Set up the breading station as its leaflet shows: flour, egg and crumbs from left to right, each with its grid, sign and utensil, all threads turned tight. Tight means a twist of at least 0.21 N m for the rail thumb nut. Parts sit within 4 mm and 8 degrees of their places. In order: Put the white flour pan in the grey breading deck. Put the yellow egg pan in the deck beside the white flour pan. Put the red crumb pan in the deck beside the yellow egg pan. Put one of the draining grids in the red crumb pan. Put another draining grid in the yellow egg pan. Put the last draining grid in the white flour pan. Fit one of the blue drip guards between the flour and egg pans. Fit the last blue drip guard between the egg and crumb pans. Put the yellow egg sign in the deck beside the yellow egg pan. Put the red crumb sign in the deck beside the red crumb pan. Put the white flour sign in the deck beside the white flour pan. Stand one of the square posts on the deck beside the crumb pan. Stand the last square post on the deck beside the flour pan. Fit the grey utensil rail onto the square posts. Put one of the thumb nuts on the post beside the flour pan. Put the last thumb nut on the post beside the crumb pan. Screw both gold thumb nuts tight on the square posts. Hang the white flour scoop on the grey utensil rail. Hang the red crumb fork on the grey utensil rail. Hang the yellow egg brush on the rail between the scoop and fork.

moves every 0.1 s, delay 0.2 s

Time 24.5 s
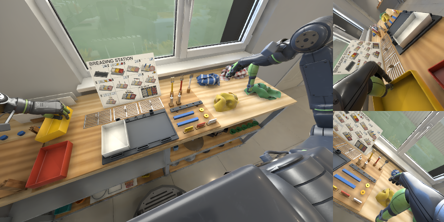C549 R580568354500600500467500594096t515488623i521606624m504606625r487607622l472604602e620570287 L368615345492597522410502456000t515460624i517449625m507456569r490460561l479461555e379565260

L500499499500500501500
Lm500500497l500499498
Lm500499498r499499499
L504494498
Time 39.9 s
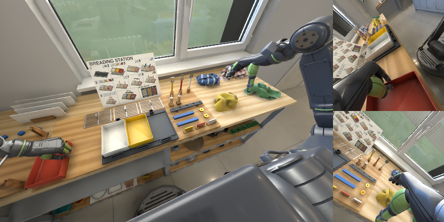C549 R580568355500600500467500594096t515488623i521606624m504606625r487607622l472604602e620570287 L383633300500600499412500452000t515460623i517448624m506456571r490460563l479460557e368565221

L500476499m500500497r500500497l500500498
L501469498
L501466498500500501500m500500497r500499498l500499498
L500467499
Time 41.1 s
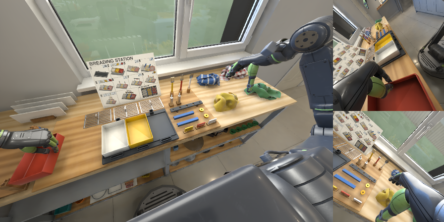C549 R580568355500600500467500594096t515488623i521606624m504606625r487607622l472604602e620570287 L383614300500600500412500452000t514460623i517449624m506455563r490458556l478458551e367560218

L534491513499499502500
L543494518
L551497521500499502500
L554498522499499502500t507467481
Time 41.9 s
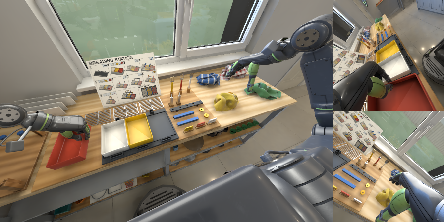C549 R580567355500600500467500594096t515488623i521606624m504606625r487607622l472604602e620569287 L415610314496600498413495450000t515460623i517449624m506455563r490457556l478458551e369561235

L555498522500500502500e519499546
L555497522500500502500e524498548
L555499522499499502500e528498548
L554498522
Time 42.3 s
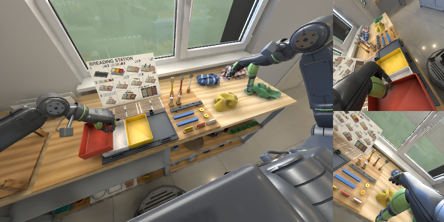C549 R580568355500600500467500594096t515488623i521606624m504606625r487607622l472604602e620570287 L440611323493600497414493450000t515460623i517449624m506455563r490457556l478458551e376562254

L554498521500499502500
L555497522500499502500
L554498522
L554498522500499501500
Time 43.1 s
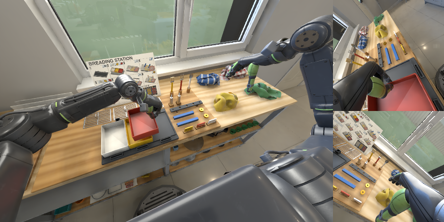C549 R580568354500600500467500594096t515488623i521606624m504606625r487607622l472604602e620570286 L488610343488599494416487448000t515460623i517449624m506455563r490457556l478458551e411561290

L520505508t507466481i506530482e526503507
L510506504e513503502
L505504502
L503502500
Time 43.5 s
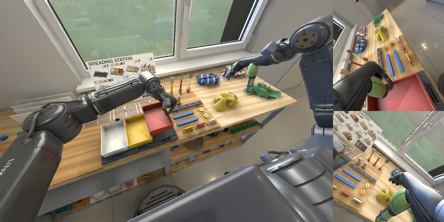C549 R579568354500600500467500594096t515488623i521606624m504606625r487607622l472604602e619570286 L503612349486599494416485448000t515460623i517449624m506455563r490457556l478458551e427561296

L502501499
hold
hold
L499498499
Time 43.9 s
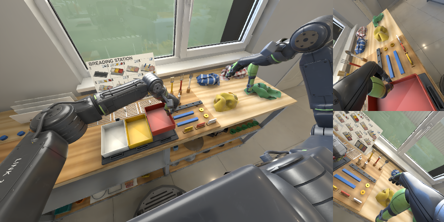C549 R579568354500600500467500594096t515488623i521606624m504606625r487607622l472604602e620570286 L506614350487599494416486448000t515460623i517449624m506455563r490457556l478458551e430561296

hold
hold
hold
hold
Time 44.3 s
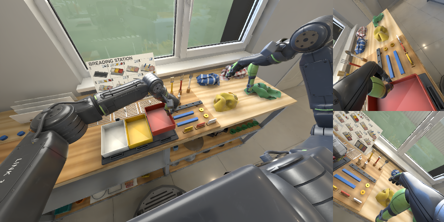C549 R579568354500600500467500594096t515488623i521606624m504606625r487607622l472604602e620570286 L506614350487599494416486448000t515460623i517449624m506455563r490457556l478458551e430561296

L499498498
hold
hold
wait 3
Lt508466480
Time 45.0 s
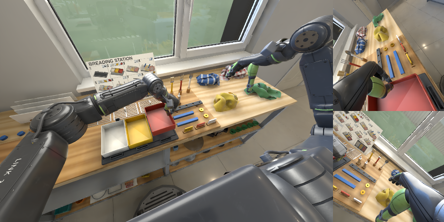C549 R579568354500600500467500594096t515488623i521606624m504606625r487607622l472604602e620570286 L506614350487599494416486448000t515460623i517449624m506455563r490457556l478458551e430561296

hold
hold
L499499499500499501500
L500500499500499502500
L500501499500500503500
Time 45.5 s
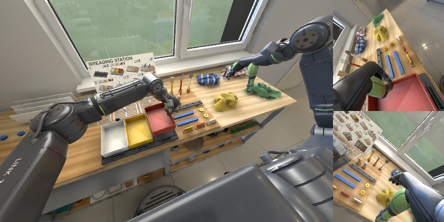C549 R579568354500600500467500594096t515488623i521606624m504606625r487607622l472604602e620570286 L506614350487599494416486448000t515460623i517449624m506455563r490457556l478458551e430561296

L500502499500500503500
L501502500500500503500
L501502500500500503500
L500502499
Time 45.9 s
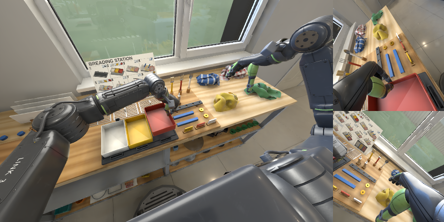C549 R579568354500600500467500594096t515488623i521606624m504606625r487607622l472604602e619570286 L505615350483598494417483447000t515460623i517449624m506455563r490457556l478458551e431561296

L499503498500500501500
L499503498
L499503499
L500504499
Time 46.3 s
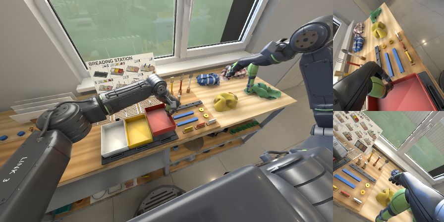C549 R579568354500600500467500594096t515488623i521606624m504606625r487607622l472604602e619570286 L506617350481598494417480447000t515460623i517449624m506455563r490457556l478458551e433561297

L500504499
L500503499
L499503499
L499504498
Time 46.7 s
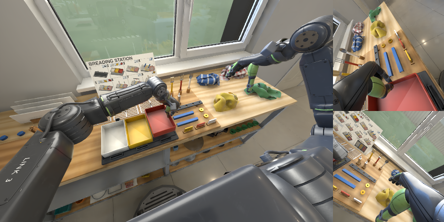C549 R579568354500600500467500594096t515488623i521606624m504606625r487607622l472604602e619570286 L506619350481598494417480447000t515460623i517449624m506455563r490457556l478458551e433562296

L499504498
L500504498
L500504499
L499503499
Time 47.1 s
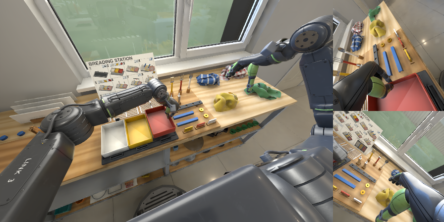C549 R579568354500600500467500594096t515488623i521606624m504606625r487607622l472604602e619570286 L506622350481598494417480447000t515460623i517449624m506455563r490457556l478458551e433564296

L499503499
L499504499
L500504498
L500504498
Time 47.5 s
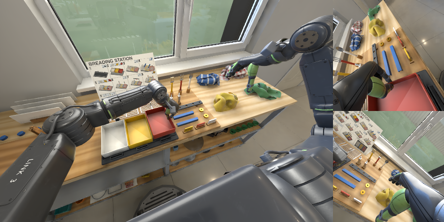C549 R579568354500600500467500594096t515488623i521606624m504606625r487607622l472604602e619570286 L506624350481598494417480447000t515460623i517449624m506455563r490457556l478458551e433565296

L500503498
L499503499
L499503499
L499504499
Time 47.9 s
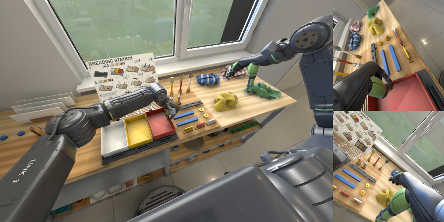C549 R579568354500600500467500594096t515488623i521606624m504606625r487607622l472604602e619570286 L506626350481598494417480447000t515460623i517449624m506455563r490457556l478458551e434567296

L500504499
L499502498500500499500
L498499498501500497500
L497498498502500495500t508465480i506529483
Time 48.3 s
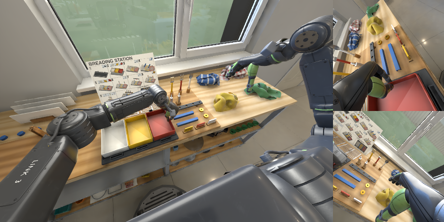C549 R579568354500600500467500594096t515488623i521606624m504606625r487607622l472604602e619570286 L506629350480598494417480447000t515460623i517449624m506455563r490457556l478458551e434568296

L498498498503500494500
L498497498503500494500
L498497498502500495500
L499498499501500496500e496501499
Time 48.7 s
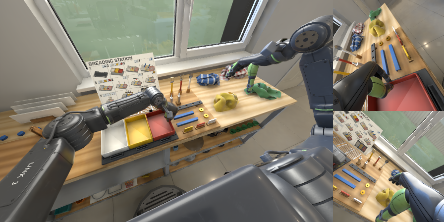C549 R579568354500600500467500594096t515488623i521606624m504606625r487607622l472604602e619570286 L505629350487599497416487447000t515460623i517448624m506455563r490457556l478458551e430570294

L499499499
hold
hold
Lt507471485i505524487
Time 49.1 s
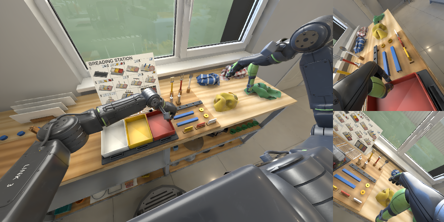C549 R579568354500600500467500594096t515488623i521606624m504606625r487607622l472604602e620570286 L505628350493600499416493447000t515460623i517448624m506455563r490457556l478458551e427571294

Lt503488496i502510496
Lt500501500i500499500
L500499499t500503500i499497500
Lt500504500i499496500
Lt500510500i498489500m500500502r500502503l500501501
Lm500501507r500502506l501502505
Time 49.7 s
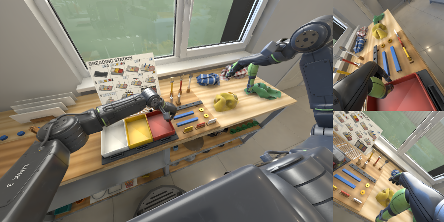C549 R579568354500600500467500594096t515488623i521606624m504606625r487607622l472604602e620570286 L505629350493600498416493447000t515462624i517446625m506455563r490457556l478458551e427571294

Lt500506501m500501505r500501505l500502504
Lm500502505r500500503l501501506
Li500499501m500501504r500500502
Lr500500502l501501504
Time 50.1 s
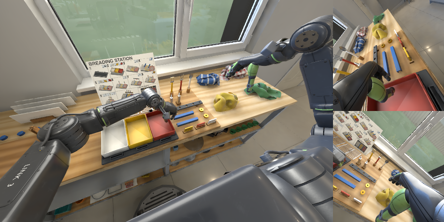C549 R579568354500600500467500594096t515488623i521606624m504606625r487607622l472604602e620570286 L505629350493600498416493447011t515472624i515436625m506456568r490459561l478460555e427571294

Lm500500502r500500502l500500502
L499497498m500500502r500500502l500500501
L499487498m500499502r500500502
L498474500501500500500
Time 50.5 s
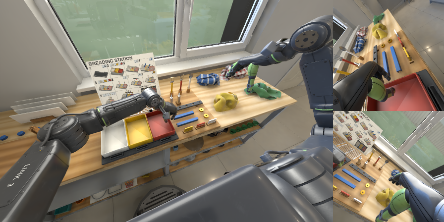C549 R579568354500600500467500594096t515488623i521606624m504606625r487607622l472604602e620570286 L505629350493600498416493447011t515472625i515434626m506457572r490459564l479461559e427571294

L492467508504501500500
L483468518507502500500
L474476528508503500500
L468485536509503500500e496494500
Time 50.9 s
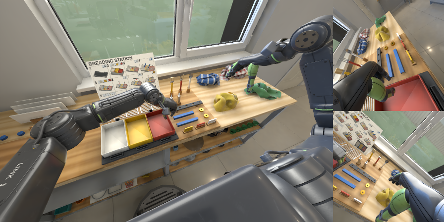C549 R579568354500600500467500594096t515488623i521606624m504606625r487607622l472604602e619570286 L504620352493600501415495447012t515472625i515434626m506457574r490459565l479461560e425567294

L466493539510504500500e499499500
L465498540510504501500e503502500
L466503539509503501500e509506501
L468507537509503500500e513505503
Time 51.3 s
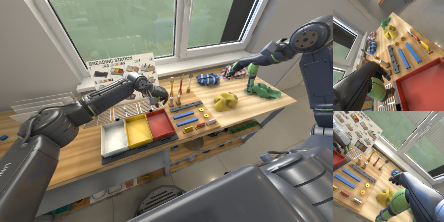C549 R579568354500600500467500594096t515488623i521606624m504606625r487607622l472604602e620570286 L491613368493599515413501451012t515472625i515434626m506457574r490459565l479461560e423564294

L473513532509503500500e516504503
L478516526509503501500
L485519516507502501500
L492520507505501500500
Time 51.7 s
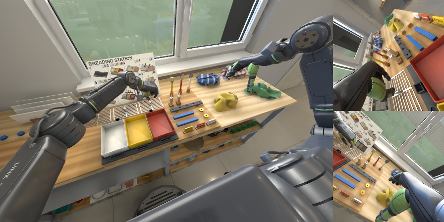C549 R580568354500600500467500594096t515488623i521606624m504606625r487607622l472604602e620570286 L478616385494596527411507456012t515472625i515434626m506457574r490459565l479461560e427566295

L496512501503501500500
L499504499
hold
hold
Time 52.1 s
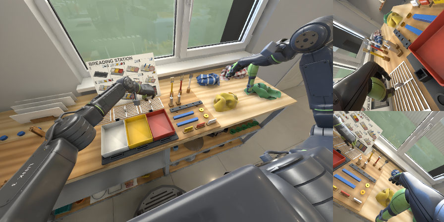C549 R580568354500600500467500594096t515488623i521606624m504606625r487607622l472604602e620570286 L474624390494594534410509458012t515472625i515434626m506457574r490459565l479461560e432571295

hold
L499498498
hold
hold
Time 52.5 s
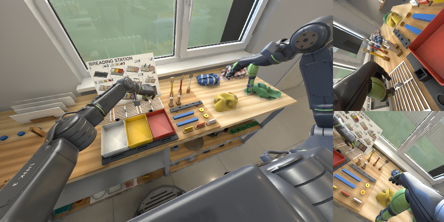C549 R580568354500600500467500594096t515488623i521606624m504606625r487607622l472604602e620570286 L474625390494594534409509459012t515472625i515434626m506457574r490459565l479461560e433571295

hold
L500505498
L500511497501500500500
L500514497
L499514498
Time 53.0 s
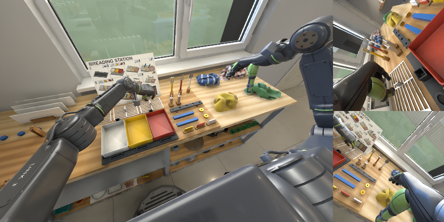C549 R580568354500600500467500594096t515488623i521606624m504606625r487607622l472604602e620570286 L474625390493594534409509458012t515472625i515434626m506457574r490459565l479461560e433571295

L500510498500499500500
L501508498
L500505498
L500502498
